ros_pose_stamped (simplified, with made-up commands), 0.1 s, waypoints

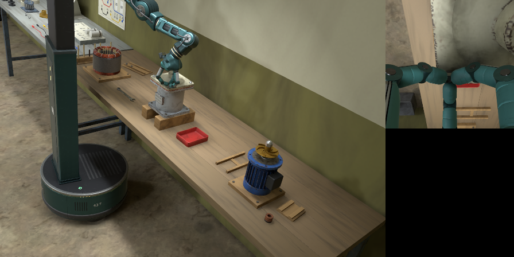R 284 -454 228, 0 0 -100, 94 -34 0, 8, tips 0 -13 136, 10 5 136, -11 6 137. Base. Camera -479 -1921 986, 46 73 -51, 88 -46 13
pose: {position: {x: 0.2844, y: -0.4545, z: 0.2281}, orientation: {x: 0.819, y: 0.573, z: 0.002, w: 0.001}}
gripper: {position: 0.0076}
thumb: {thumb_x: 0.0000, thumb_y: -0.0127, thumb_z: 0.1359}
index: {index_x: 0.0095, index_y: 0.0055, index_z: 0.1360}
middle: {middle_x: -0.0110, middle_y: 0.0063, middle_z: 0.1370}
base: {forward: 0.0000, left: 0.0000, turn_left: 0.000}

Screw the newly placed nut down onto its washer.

pose: {position: {x: 0.2829, y: -0.4535, z: 0.2282}, orientation: {x: 0.784, y: 0.621, z: 0.002, w: 0.001}}
gripper: {position: 0.0000}
thumb: {thumb_x: 0.0000, thumb_y: -0.0107, thumb_z: 0.1345}
index: {index_x: 0.0060, index_y: 0.0035, index_z: 0.1335}
middle: {middle_x: -0.0065, middle_y: 0.0038, middle_z: 0.1340}
